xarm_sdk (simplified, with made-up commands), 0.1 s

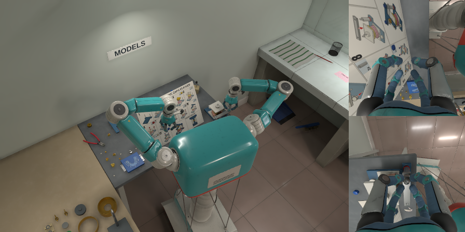R 320 -319 100, -1 -1 -100, -78 63 0, 21, tips 0 -17 123, 17 0 123, 0 17 123, -17 0 123. L 301 130 150, 0 0 -100, -71 -71 0, 30, tips 0 22 123, 21 0 123, 0 -21 123, -21 0 123. Base. Camera -634 542 1474, 58 -28 -77, -42 -91 2
right.set_servo_cartesian([319.8, -319.2, 100.0, -180.0, -0.6, -129.0])
right.set_gripper_position(140)
right.move_thumb(0.0, -17.2, 123.0)
right.move_index(17.1, 0.0, 123.3)
right.move_middle(0.0, 17.0, 122.9)
right.move_ring(-16.6, 0.0, 122.9)
left.set_servo_cartesian([301.3, 130.0, 150.4, -179.8, -0.1, -45.1])
left.set_gripper_position(200)
left.move_thumb(0.0, 21.7, 123.2)
left.move_index(21.1, 0.0, 122.6)
left.move_middle(0.0, -21.3, 123.1)
left.move_ring(-21.2, 0.0, 123.1)
base.move(0.0, 0.0, 0.0)

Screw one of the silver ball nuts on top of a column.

right.set_servo_cartesian([320.5, -319.3, 95.8, -180.5, -0.8, -101.0])
right.set_gripper_position(139)
right.move_thumb(0.0, -17.4, 123.1)
right.move_index(17.4, 0.0, 123.4)
right.move_middle(0.0, 17.1, 122.8)
right.move_ring(-16.9, 0.0, 123.1)
left.set_servo_cartesian([301.5, 129.9, 150.4, -179.8, -0.1, -45.1])
left.move_thumb(0.0, 21.8, 123.2)
left.move_index(21.2, 0.0, 122.6)
left.move_middle(0.0, -21.6, 122.7)
left.move_ring(-21.5, 0.0, 122.8)
